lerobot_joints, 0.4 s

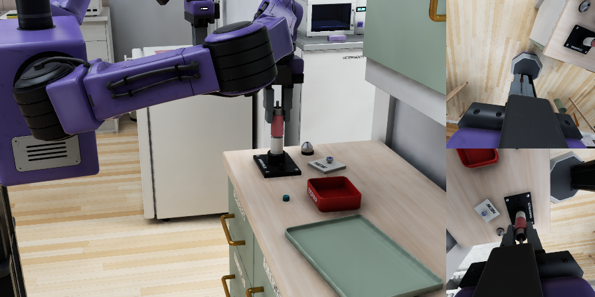R joints 105 28 85 92 -40 -112 -162, 508 -71 118, 0 0 -100, -99 14 0, 26. L joints 152 41 53 114 -15 -101 87, 403 157 216, 0 0 -100, 0 -100 0, 5. Torso joints 776. Base. Camera 90 -1077 467, 26 89 -36, 96 -29 -2
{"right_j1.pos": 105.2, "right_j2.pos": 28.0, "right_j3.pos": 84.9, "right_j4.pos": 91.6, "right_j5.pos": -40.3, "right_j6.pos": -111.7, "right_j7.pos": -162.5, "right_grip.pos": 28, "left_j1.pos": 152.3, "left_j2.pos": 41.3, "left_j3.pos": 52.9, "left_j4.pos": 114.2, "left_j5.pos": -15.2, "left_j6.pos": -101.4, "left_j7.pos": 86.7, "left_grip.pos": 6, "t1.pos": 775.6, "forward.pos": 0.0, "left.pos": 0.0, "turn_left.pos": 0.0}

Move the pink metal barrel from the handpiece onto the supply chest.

{"right_j1.pos": 109.1, "right_j2.pos": 27.2, "right_j3.pos": 84.9, "right_j4.pos": 89.7, "right_j5.pos": -35.2, "right_j6.pos": -114.7, "right_j7.pos": -161.6, "right_grip.pos": 0, "left_j1.pos": 152.4, "left_j2.pos": 41.4, "left_j3.pos": 52.9, "left_j4.pos": 114.3, "left_j5.pos": -15.2, "left_j6.pos": -101.4, "left_j7.pos": 86.7, "left_grip.pos": 0, "t1.pos": 775.6, "forward.pos": 0.1, "left.pos": 0.0, "turn_left.pos": 0.0}
